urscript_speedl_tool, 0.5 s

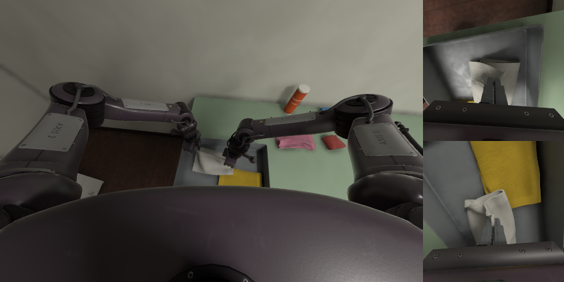R 88 711 250, -11 99 0, -36 -4 -93, 3. L -89 712 320, 8 99 -8, 36 4 93, 2. Base. Head 0 62. Camera 842, 0 88 47, 100 0 0

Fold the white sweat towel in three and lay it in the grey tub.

speedl(in_tool([0.002, -0.051, 0.012, 0.06, -0.01, -0.06]), a=5) # right
rq_move(255) # right
speedl(in_tool([0.003, 0.044, 0.031, -0.06, 0.00, -0.06]), a=5) # left
rq_move(255) # left
set_base([0.000, 0.000, 0.000])
set_head([0.00, 0.00])
